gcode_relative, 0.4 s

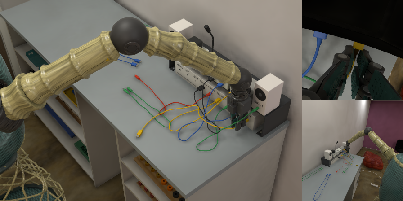R 810 -659 903, 4 -6 -100, -5 -100 5, 9. Base. Camera -214 -1402 2202, 45 57 -68, 76 -65 -4

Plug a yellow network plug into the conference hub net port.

G91 G1 X8.6 Y0.3 Z1.0 A0.0 B0.0 C0.0 S9.4
M100 (base) -0.2 0.0 -0.1
